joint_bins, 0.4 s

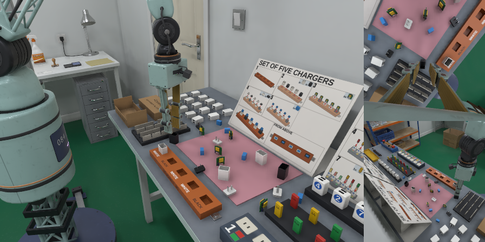R joints 1 37 135 -6 9 44, 565 -18 79, -1 -2 -100, -64 -77 2, 37. Torso joints 157. Base. Camera 573 -895 536, 3 89 -45, 100 -6 -5

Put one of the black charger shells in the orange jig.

126 131 128 130 125 122 53 128 128 128 128
